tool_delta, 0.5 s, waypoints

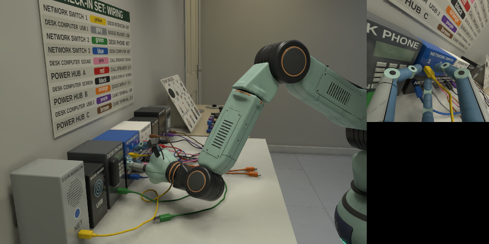R -143 285 811, -75 -5 66, 66 6 75, 30, tips 0 -22 146, 21 10 146, -20 11 146. Base. Camera 381, 0 22 98, 100 1 0

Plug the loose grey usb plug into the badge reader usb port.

R502501466501499500501t500500500i499500500m500500501 B500500500
